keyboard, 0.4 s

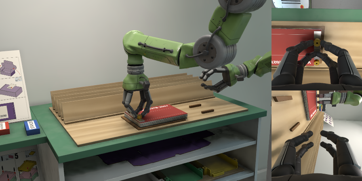R 285 326 1347, -96 21 -17, -20 -98 -9, 19, tips 18 -17 147, 18 17 147, -18 17 147, -18 -18 147. L -7 383 1133, 0 100 0, -91 0 -42, 14, tips 19 15 146, 18 -14 146, -18 -5 146, -18 5 146. Base. Camera 1257, -1 25 97, 100 3 0

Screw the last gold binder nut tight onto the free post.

L> d14 s2 e48 x14
